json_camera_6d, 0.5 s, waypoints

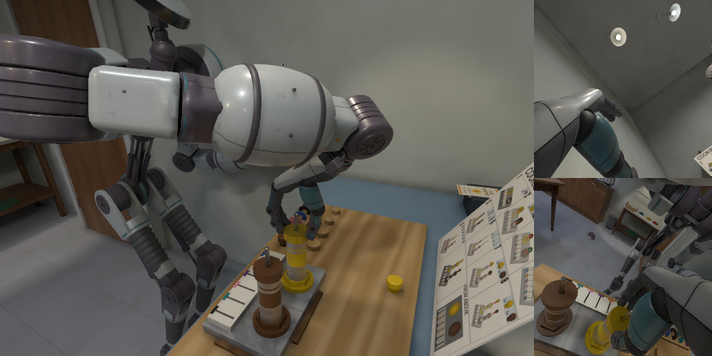R 62 104 644, 5 92 39, -81 -19 55, 44, tips 21 25 153, 34 90 154, 9 89 154. L 160 -170 1094, 87 17 -47, 8 88 48, 119, tips 21 14 152, 30 -130 154, 6 -130 154. Base. Camera 543, -5 -91 -40
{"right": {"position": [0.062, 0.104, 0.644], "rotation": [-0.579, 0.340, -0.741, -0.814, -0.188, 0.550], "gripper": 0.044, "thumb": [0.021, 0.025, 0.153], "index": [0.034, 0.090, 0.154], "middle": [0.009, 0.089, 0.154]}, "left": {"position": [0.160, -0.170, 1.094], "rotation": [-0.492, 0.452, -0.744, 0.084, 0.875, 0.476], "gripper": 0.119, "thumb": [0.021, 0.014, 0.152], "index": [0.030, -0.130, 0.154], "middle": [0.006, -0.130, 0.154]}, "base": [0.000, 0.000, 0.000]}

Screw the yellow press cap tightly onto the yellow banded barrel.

{"right": {"position": [0.062, 0.106, 0.645], "rotation": [-0.998, 0.027, 0.048, 0.033, -0.402, 0.915], "gripper": 0.029, "thumb": [0.022, 0.040, 0.150], "index": [0.033, 0.082, 0.153], "middle": [0.008, 0.081, 0.152]}, "left": {"position": [0.160, -0.169, 1.095], "rotation": [-0.493, 0.447, -0.747, 0.075, 0.877, 0.475], "gripper": 0.119, "thumb": [0.021, 0.013, 0.152], "index": [0.030, -0.130, 0.154], "middle": [0.006, -0.130, 0.154]}, "base": [0.000, 0.000, 0.000]}
